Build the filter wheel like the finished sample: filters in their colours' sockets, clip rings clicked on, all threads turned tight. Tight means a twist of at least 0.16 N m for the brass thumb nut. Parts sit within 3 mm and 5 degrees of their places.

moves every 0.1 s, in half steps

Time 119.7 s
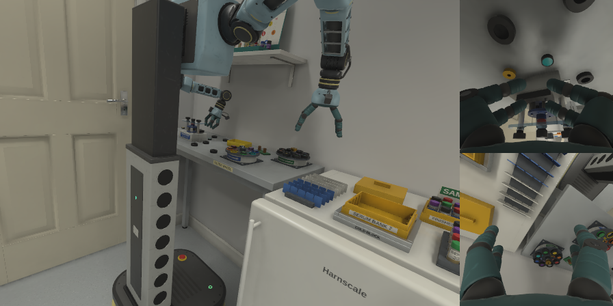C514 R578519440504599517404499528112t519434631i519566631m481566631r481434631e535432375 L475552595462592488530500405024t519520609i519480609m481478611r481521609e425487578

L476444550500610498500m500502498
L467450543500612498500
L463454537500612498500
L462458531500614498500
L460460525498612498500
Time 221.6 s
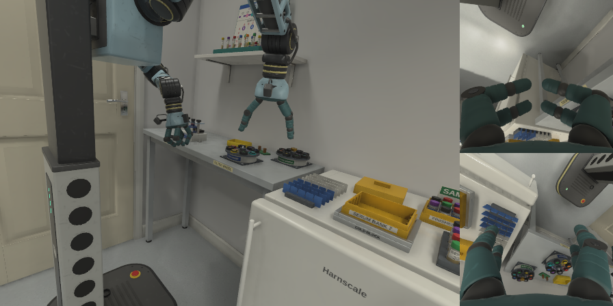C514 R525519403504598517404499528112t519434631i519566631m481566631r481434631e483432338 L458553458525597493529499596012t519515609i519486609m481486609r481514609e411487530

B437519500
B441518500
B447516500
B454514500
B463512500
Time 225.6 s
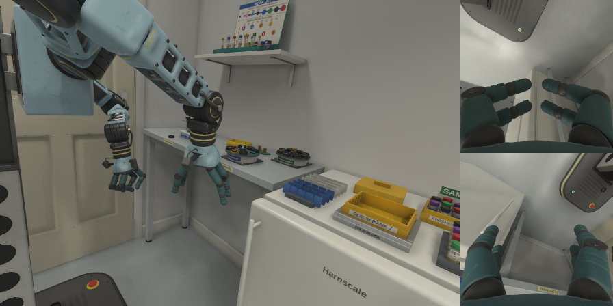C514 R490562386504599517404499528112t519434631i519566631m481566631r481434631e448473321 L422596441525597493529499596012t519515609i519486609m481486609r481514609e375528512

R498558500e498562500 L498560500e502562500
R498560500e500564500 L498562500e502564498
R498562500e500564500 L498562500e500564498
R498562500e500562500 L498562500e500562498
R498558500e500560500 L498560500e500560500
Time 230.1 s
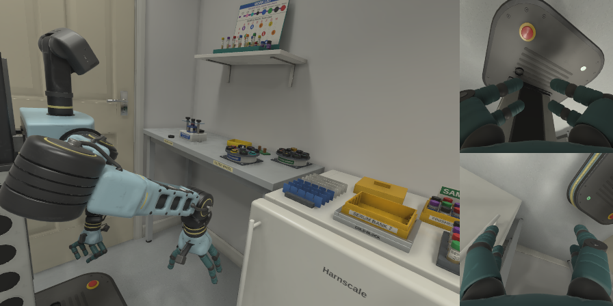C514 R489619386504599517404499528112t519434631i519566631m481566631r481434631e447532320 L375678446493597475596500471033t519525609i519475610m481475609r481525609e356587522

L397572446500600500500e545550440
L398582436500580500500e536560425
L406594429500552500500e509572415
L420600424e473580410
L434602431500512500500e459576411
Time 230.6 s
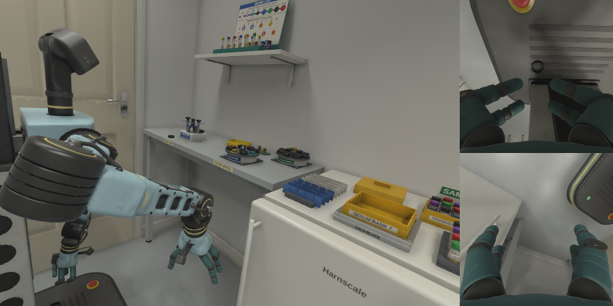C514 R489619385504599517404499528112t519434631i519566631m481566631r481434631e447532320 L355696433481597482569500428033t519525609i519475610m481475609r481525609e360599508

L449596442e459562417
L466580457
L480562472
L489538485
hold
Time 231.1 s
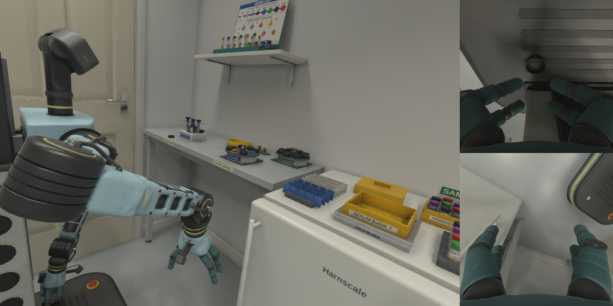C514 R489619385504598517404499528112t519434631i519566631m481566631r481434631e447532320 L350709426481597483568500427033t519525609i519475610m481475609r481525609e355608495

hold
hold
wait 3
L498512500
L496526500
L496538500
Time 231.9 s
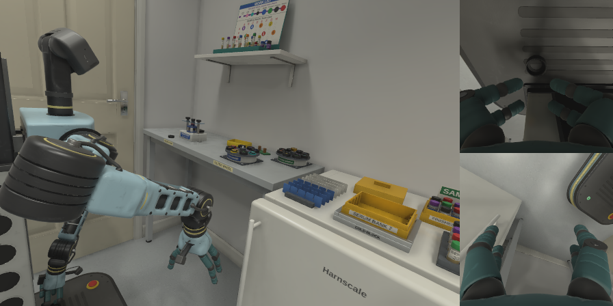C514 R489619385504599517404499528112t519434631i519566631m481566631r481434631e447532320 L349711426481597482569500427033t519525609i519475610m481475609r481525609e354609493

L498542500
L500538500
L500532500
L500522498
L500514500
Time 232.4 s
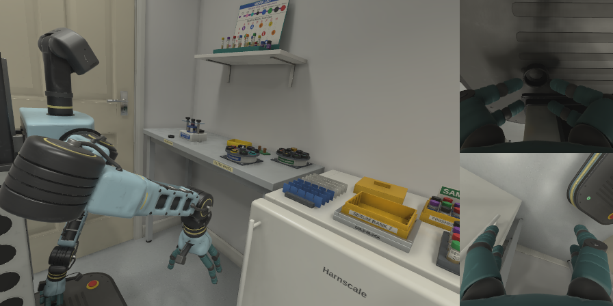C514 R489619385504599517404499528112t519434631i519566631m481566631r481434631e447532320 L349718426481597482568500427033t519525609i519475610m481475609r481525609e354610488

hold
hold
hold
hold
Lt500490500i500510499m500511500r500490500
Lt500496499i500505498m500505498r500495498
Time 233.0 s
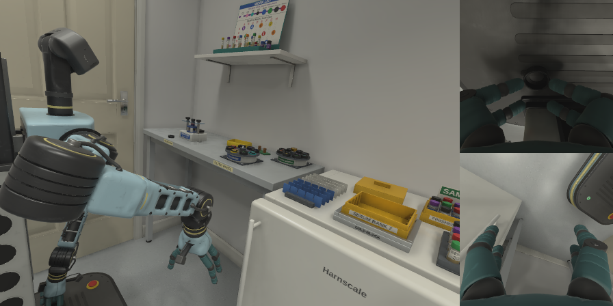C514 R489619385504598517404499528112t519434631i519566631m481566631r481434631e447532320 L349719426481597482569500427026t519521609i519478610m481479609r481521609e354611488

Lt500496500i500503499m500503500r500496500
Lt500502500i500499499m500505500r500495500
Lt500494497i500508496m500508496r500492496
Lt500489493i500516490m500515490r500486490
Lt500486491i500520486m500517486r500484486
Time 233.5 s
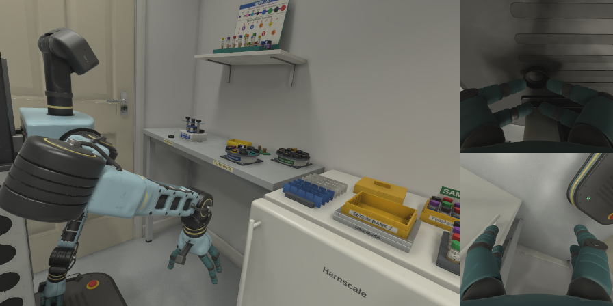C514 R489619385504598517404499528112t519434631i519566631m481566631r481434631e447532320 L349719426481597483569500427024t519520608i519480608m481491604r481510603e354611488

Lm500512491r500489491
L498500500t500485490i500521485m500506497r500494497
L498496500m500504499r500495499
L498488500
L500480500t500487492i500520486m500503499r500496499
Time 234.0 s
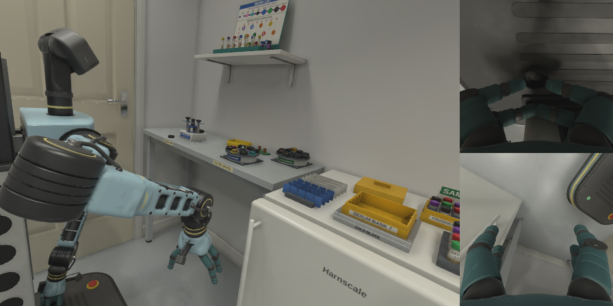C514 R489619385504598517404499528112t519434631i519566631m481566631r481434631e447532320 L349718426481597483569500427024t519519608i519479610m481494602r481506602e354611488

L500474500t500490494i500517489m500500501r500500501
L500476500t500493497i500513493m500497503r500504503
L500480500m500497502r500504502
Lr500502501
Li500513492m500499500
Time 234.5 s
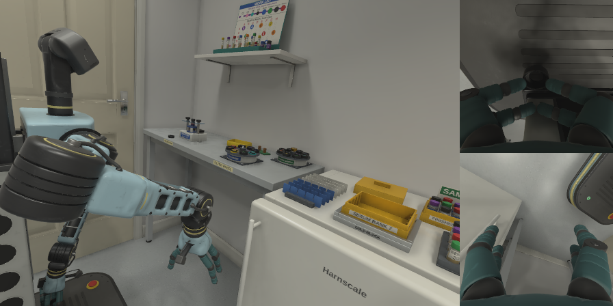C514 R489619385504598517404499528112t519434631i519566631m481566631r481434631e447532320 L349714426481597482569500427024t519519609i519479610m481491605r481509605e354609491

hold
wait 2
L500492502
L500480506
L505456512
L512434519
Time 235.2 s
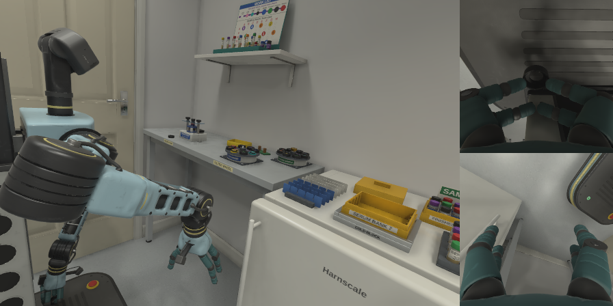C514 R489619385504598517404499528112t519434631i519566631m481566631r481434631e447532320 L349710427481597482568500427024t519519609i519479610m481491605r481509605e355608494

L523410536i500514491m500501499r500499499
L536394553500498500500t500491495i500516490m500503498r500497498
L552388570500490500500t500489493i500517487m500504496r500496496
L565390579500478500500t500488492i500519486m500505496r500495496
L575398582500452500500t500487491i500520484m500505496r500495496
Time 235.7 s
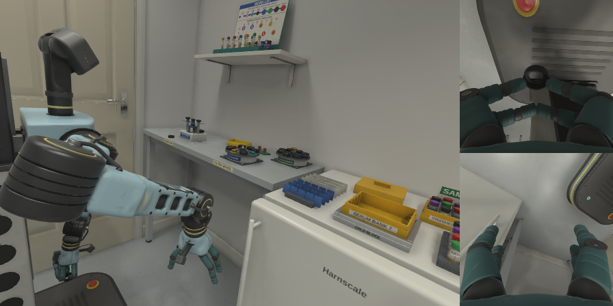C514 R489619385504598517404499528112t519434631i519566631m481566631r481434631e447532320 L358691438483597481573500432023t519519609i519479610m481494602r481506602e357598510

L583406580498426500500t500486490i500522482m500506496r500494496
L584418573498404500500m500505497
L584430567498392500500t500486491i500521483r500496497
L579440564500386500500m500504497
L577446560500384500500
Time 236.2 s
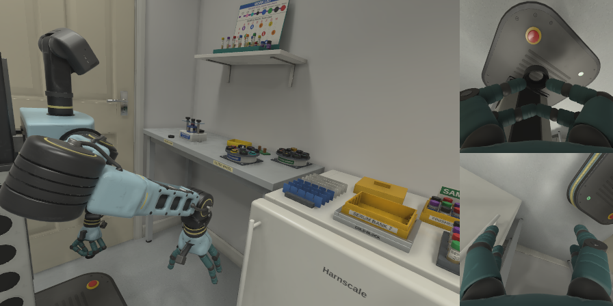C514 R489619386504598517404499528112t519434631i519566631m481566631r481434631e447532320 L374676451497597474599500489023t519519609i519479610m481494602r481506602e346587524

L575450558500382500500
L573452558500382500500t500487491i500520484
L571452558500382500500t500487492m500503498r500497498
L569450559500384498500
L569448559500384498500
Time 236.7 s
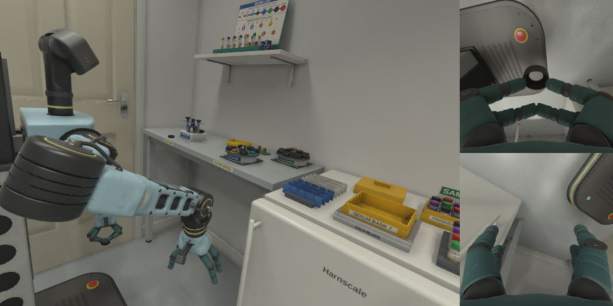C514 R489619386504599517404499528112t519434631i519566631m481566631r481434631e447532320 L389666462516597479579501562023t519519609i519479610m481494603r481506603e334584526

L569446559502384498500
L569442559500384500500
L571436558500384500500
L575422558500386498500
L577412554500390498500
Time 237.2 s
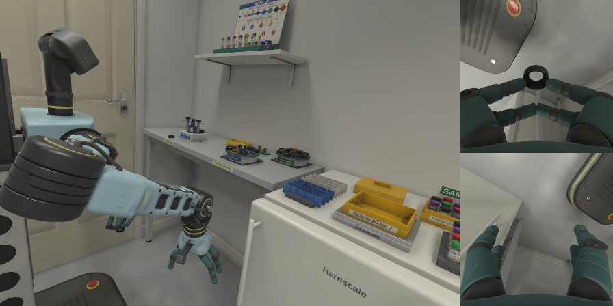C514 R489619386504599517404499528112t519434631i519566631m481566631r481434631e447532320 L403654474525597496514501599023t519519609i519479610m481494603r481506603e332586524

L574406544502410498500
L567408531502434500500
L552422518502462500500
L537440507
L520462502
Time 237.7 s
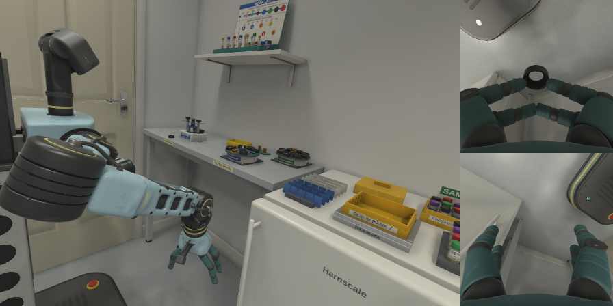C514 R490619386504599517404499528112t519434631i519566631m481566631r481434631e447532320 L415639479525597506478500597023t519519609i519479610m481494603r481506603e341587524

L510480501500498498500t500490494i500516488m500499500r500501500
Lt500494497i500511492m500495503r500505503
hold
Li500512492m500498502r500502502
Lt500493496i500512492r500500499
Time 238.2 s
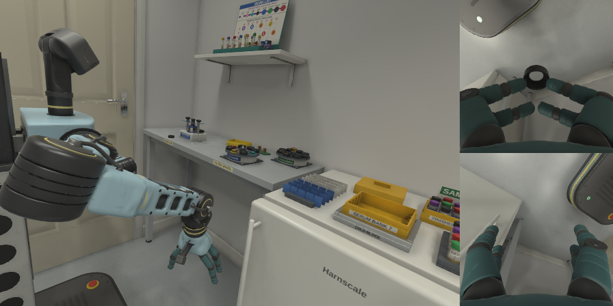C514 R489619386504599517404499528112t519434631i519566631m481566631r481434631e447532320 L416637479525597506477500597024t519520610i519480609m481490605r481510605e342587524

Lt500492496m500501499r500499499
R498494500 L498496498
R498488500e500490500 L498490498e502492500
R498480500e500480500 L498482500e502482500
R498472500e502470500 L498472500e502472500
R498464500e502462500 L498464500e500462500
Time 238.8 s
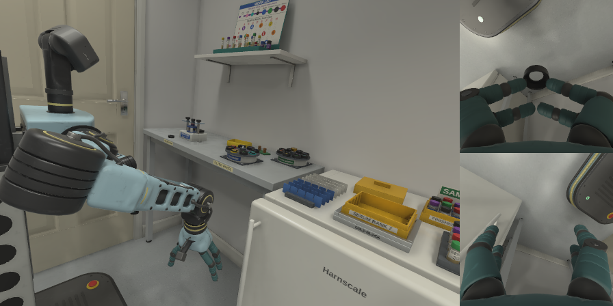C514 R489616386504599517404499528112t519434631i519566631m481566631r481434631e447530320 L416634479525597506477500597024t519520610i519480609m481491604r481509604e343585524

R498454500e502454500 L498456500e500454500
R498446500e500448500 L498448500e500448500
R498438500e498444498 L498440500e502444500
R498430500e496442498 L498430500e504442502
R498434500e496444498 L498434500e502442500
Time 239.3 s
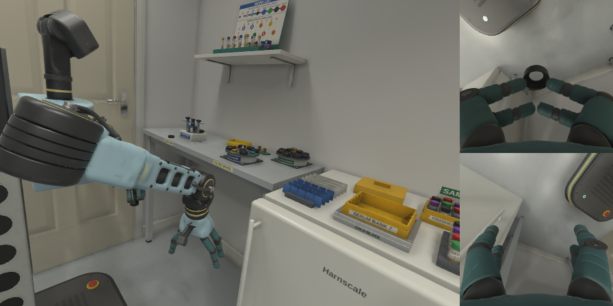C514 R490605386504599517404499528112t519434631i519566631m481566631r481434631e446520320 L416623479525597506477500597024t519520610i519480609m481491604r481509604e343576524

R498436500e498442498 L498436500e502442500
R498440500e500442500 L498442500e502442500
R498442498e500442500 L498442500e502444500
R498444498e500446500 L498444500e502446500
R498446500e500448500 L498446500e500448498
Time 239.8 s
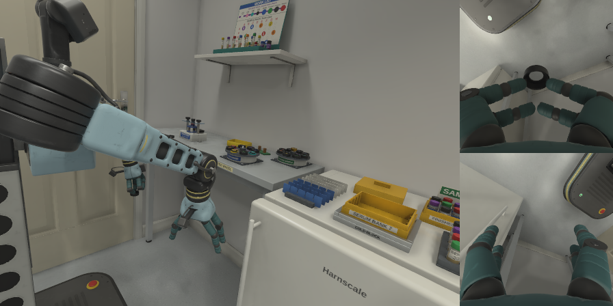C514 R489594385504599517404499528112t519434631i519566631m481566631r481434631e446509320 L416612479525597506477500597024t519520610i519480609m481491604r481509604e343565524

R498444500e500446500 L498446500e502446498
R498444500e502446500 L498446500e500446498
R498444500e502444500 L498446500e502444500
R498446500e500446500 L498446500e502446500
R498446500e500448500 L498446500e502448500
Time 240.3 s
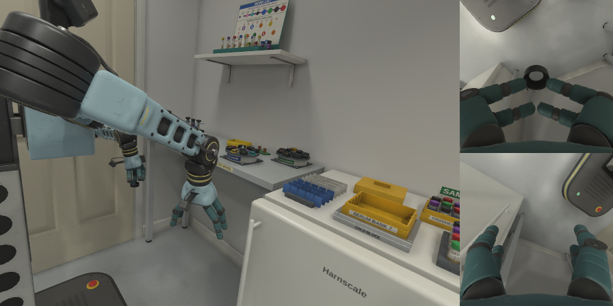C514 R490584386504599517404499528112t519434631i519566631m481566631r481434631e446499320 L416602479525597506477500597024t519520610i519480609m481491604r481509604e343554524

R498448500e500450500 L498448498e502448498
R498444500e500446500 L498444498e502446498
R498442498e500444500 L498442498e500444498
R498442498e500440500 L498442500e500442500
R498442498e500442500 L498442500e500442500
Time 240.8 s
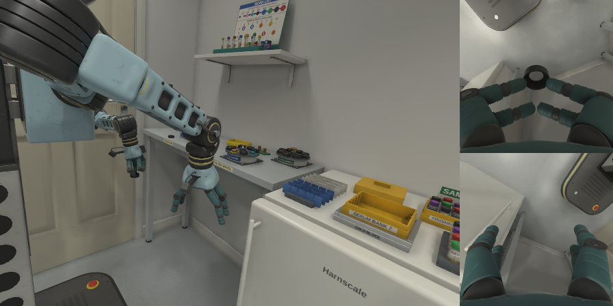C514 R490573385504599517404499528112t519434631i519566631m481566631r481434631e446488320 L416591479525597506477500597024t519520610i519480609m481491604r481509604e343544524

R496442500e500442500 L498444500e500442500
R496442500e500442500 L498444500e500442500
R496440500e500442500 L498440500e500442500
R498440500e500442500 L498440500e500442500
R498440500e500442500 L498440500e500442500
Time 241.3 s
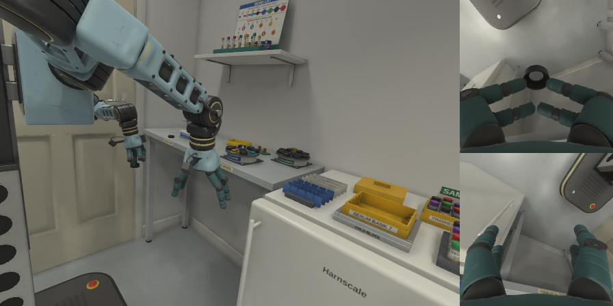C514 R490562386504599517404499528112t519434631i519566631m481566631r481434631e446477320 L416580479525597506477500597024t519520610i519480609m481491604r481509604e343533524

R498442500e500442500 L498442500e500442500
R498440500e500442500 L498442500e500442500
R498442500e500442500 L496442500e500442500
R498442500e500444500 L496444500e500444500
R496444500e500446500 L496446500e500446500
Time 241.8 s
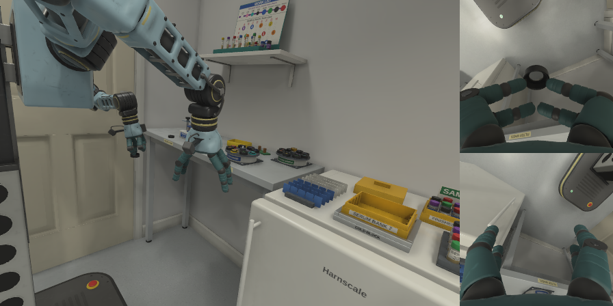C514 R490552386504599517404499528112t519434631i519566631m481566631r481434631e446466320 L416570479525597506477500597024t519520610i519480609m481491604r481509604e343522524

R496446500e500448500 L498448500e500448498
R496444500e500446500 L498446500e502446498
R498444498e500444500 L498444498e502444500
R498444498e500444500 L498442498e502444500
R498444498e500444500 L498444498e500444500
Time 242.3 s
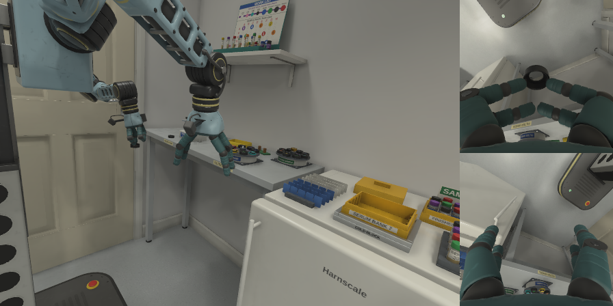C514 R490541385504599517404499528112t519434631i519566631m481566631r481434631e446456320 L416559479525597506477500597024t519520610i519480609m481491604r481509604e343511524

R498442500e500444500 L498444500e500444500
R496442500e500444500 L496444500e500444500
R496444500e500446500 L496444500e500444500
R496444500e500444500 L496444500e500444500
R498444500e500444500 L498444500e500446498
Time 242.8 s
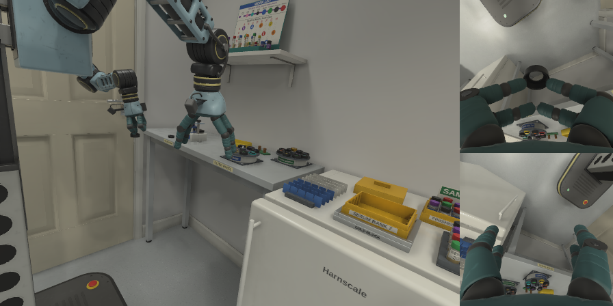C514 R490530386504599517404499528112t519434631i519566631m481566631r481434631e446445320 L416548479525597506477500597024t519520610i519480609m481491604r481509604e343500524

R498444500e502444500 L498444500e500444498
R498446500e502444500 L498448500e500444498
R496452500e504444502 L498454500e498444498
R496460500e504454502 L496462500e498454498
R496470500e502464502 L496470500e500466498
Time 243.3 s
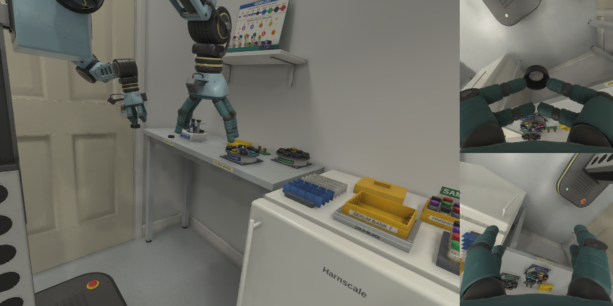C514 R490521386504599517404499528112t519434631i519566631m481566631r481434631e447435320 L416539479525597506477500597024t519520610i519480609m481491604r481509604e343490524

R496478500e500478500 L496478498e500478500
hold
hold
hold
hold
B501500500
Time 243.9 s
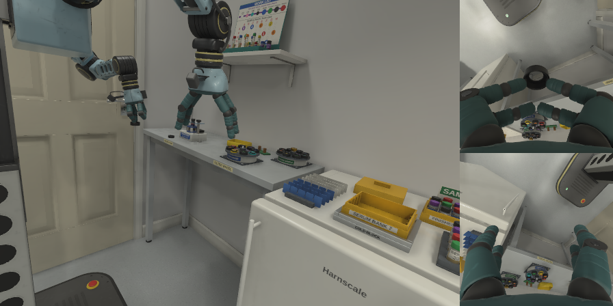C514 R490519386504599517404499528112t519434631i519566631m481566631r481434631e447432321 L416537479525597506477500597024t519520610i519480609m481491604r481509604e343487524

B505499500
B512498500
L500500502 B521496500
B529494500
B536493500
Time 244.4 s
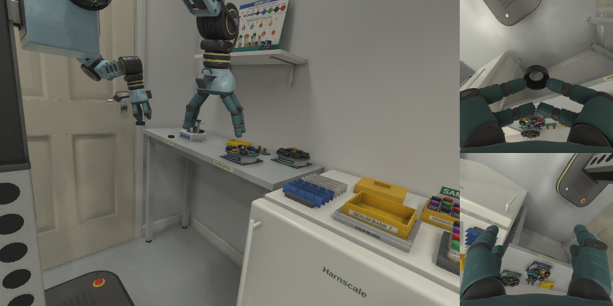C514 R495519389505598517404500528112t519434631i519566631m481566631r481434631e454432325 L422537482526596506477500597024t519520610i519480609m481491604r481509604e349487528

B542492501
R502500502 B548491501
B553489500
Lt500492495i500512493 B557489500
B560488500
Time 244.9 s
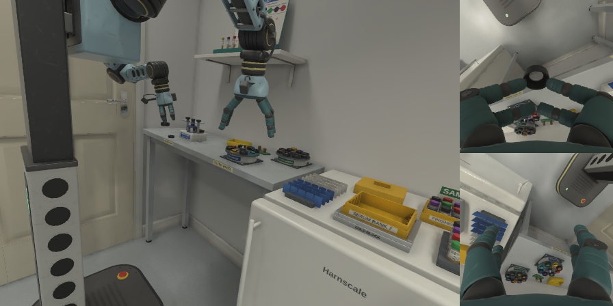C514 R518519404504598517404499528112t519434631i519566631m481566631r481434631e476432339 L444537497526596506477500597024t519520610i519480609m481491604r481509604e371487542

B562488501
B563488501
B563488501
B562488500
B560488500
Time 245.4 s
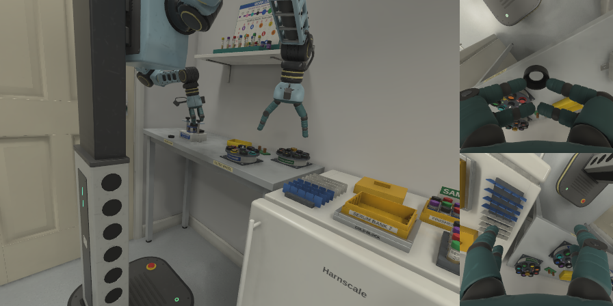C514 R546519422504599517404499528112t519434631i519566631m481566631r481434631e504432357 L472537515525597506477500597024t519520610i519480609m481491604r481509604e399487560

B557489500
B553490501
B547491501
B541492500
B535493500
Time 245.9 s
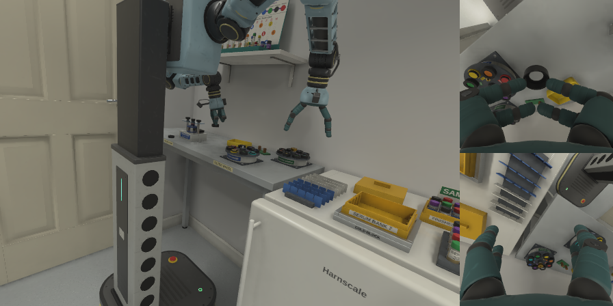C514 R569519437504599517404499528112t519434631i519566631m481566631r481434631e526432371 L495537529525597506477500597024t519520610i519480609m481491604r481509604e421487574

B528495500
B520496500
B512498500
hold
hold
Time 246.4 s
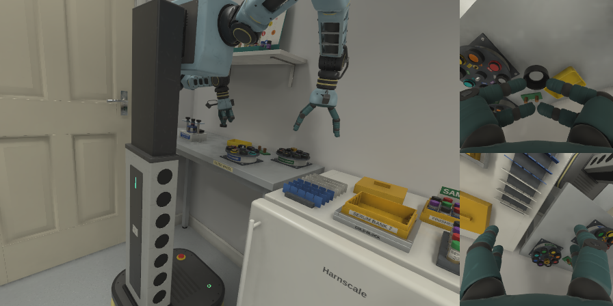C514 R577519442504599517404499528112t519434631i519566631m481566631r481434631e534432376 L503537535525597506477500597024t519520610i519480609m481491604r481509604e429487579

hold
hold
hold
Rt500502500i500498500m500498500r500502500 L502488502
Rt500512500i500488500m500488500r500512500 L502474500498496498500
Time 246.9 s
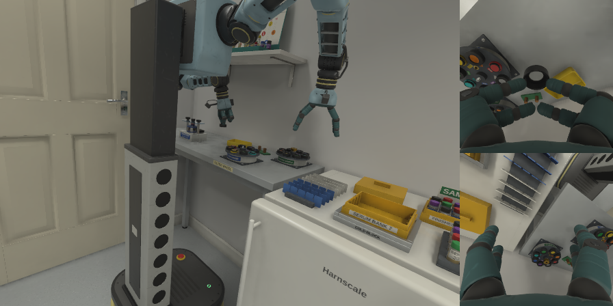C514 R577519442504599517404499528112t519435631i519565631m481565631r481435631e534432376 L503537534525597506477500597024t519520610i519480609m481491604r481509604e429487579

L502462498491478491500
Rt500511500i500489500m500489500r500511500 L504458500480458482500
Rt500511499i500490499m500490499r500510499 L506462502468436475500
Rt500511497i500489499m500489499r500511499 L506468503459424469500t500490494i499514492m500502499r500498499
Rt500511491i500489494m500489494r500511494 L506476503451416470500t500489493i499516490m500504498r500496498
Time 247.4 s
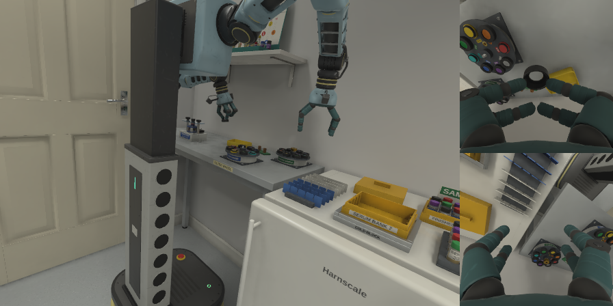C514 R577519442504598517404499528079t519453630i519549631m481549631r481451631e534432376 L504530534535594501452517586023t519520610i519480610m481491604r481509604e424487579

R496498502t500517483i500487487m500487487r500513487 L504482504446414472500t500488492i499518488m500505497r500495497
R493492509t500515484i500483483m500483483r500517483 L502488502438414475500t500487491i500520486m500505496r500495496
R488486521502504504500t500512488i500486485m500486485r500514485 L502490500434418477500t500486490i500521484m500505496r500495496
R477482544511518513500i500490489m500490489r500510489 L502494498428420482500
R469482565520534526500t500502497i500497495m500497495r500503495 L503496494425424486500m500504497
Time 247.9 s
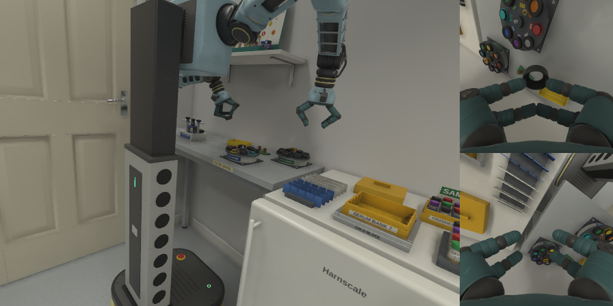C514 R576518444503598518405497530038t519473612i519528613m481528613r481472613e535432377 L506527534552585490422552534023t519519609i519479610m481494602r481506603e410488576

R463484583527550540500t500502498i500498497m500498497r500502497 L503498492419428491500t500487491i500520485
R459488594532562554500t500500499i500500499m500499500r500501500 L505500490417432493500r500497498
R458492598531568564500t500505497i500491496m500491496r500509496 L507502485413438495500
R454496598526570572500t500501500i500498499m500498499r500502499 L509502483409442497500
R452500598520570577500t500506497i500492496m500492496r500508496 L510500481406448500500m500503498
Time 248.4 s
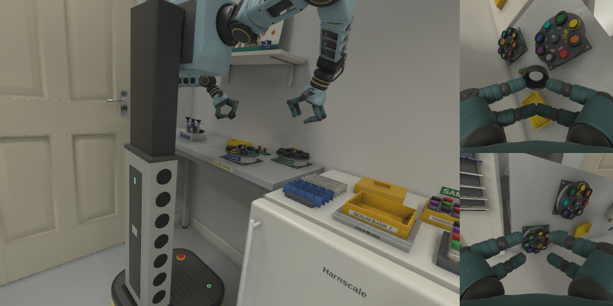C514 R568516462482590539430460559029t519477609i519522609m481522609r481478609e543437379 L508527531563572471423554467023t519519609i519479610m481494602r481506603e400488571

R448502599515566581500t500498501i500502500m500503500r500497500 L510500481402452502500
R444506601507562586500 L512498479400460502500t500488492
R438508601501558590500m500504501r500496501 L514496475398466504500
R432510606496550593500 L518494474396472504500
R425512608492544593500 L522492472394478507500
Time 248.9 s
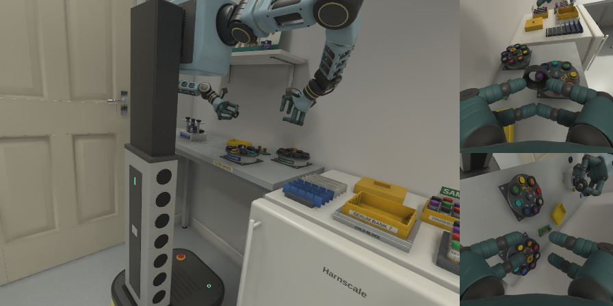C514 R557516482456570556489434574032t519475609i519524609m481524609r481476609e555445388 L511526526572547449437513423023t519519609i519479610m481494603r481506603e397489568

R419514613489536589500 L524490470392484507500
R415514613487528583500 L529486468394490507500
R411514612488518569500 L535482463406496504500
R410514608488512555500e548562594 L543480460422500502500
R414514597493506535500e537552587 L543480462450500500500
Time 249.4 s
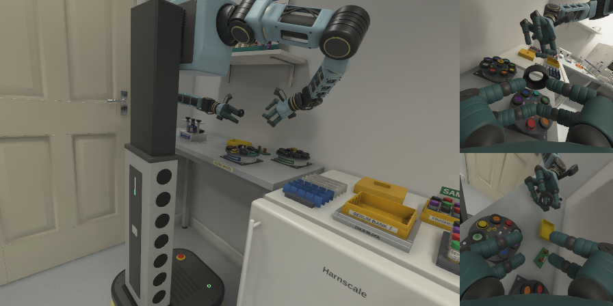C514 R541519504435545562536447577033t519475610i519524609m481524609r481476609e567458403 L517524520574512434443459429023t519519609i519479610m481494603r481506603e401500557

R421512585e528540576 L540484469
R433510564499502508500e519530559 L526490480490500499500t500489493i499518487m500501499r500499499
R447508544 Lt500492496i499514491m500497502r500503502
R466506525 Lt500494497i499511493m500495503r500505503
Li499512493
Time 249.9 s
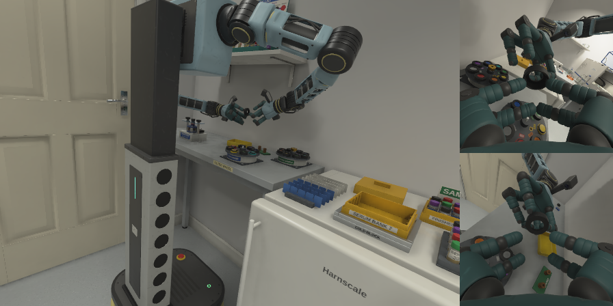C514 R530521517432540562542452577033t519475610i519524609m481524609r481476609e571464415 L522522516574504433443451434023t519519609i519479610m481492604r481508604e406504554

L498498498i499512492m500498501r500502501
Lt500493496m500501499r500499499
Li499513492
Li499513492
Li499513492
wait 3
R496498500
L496500498
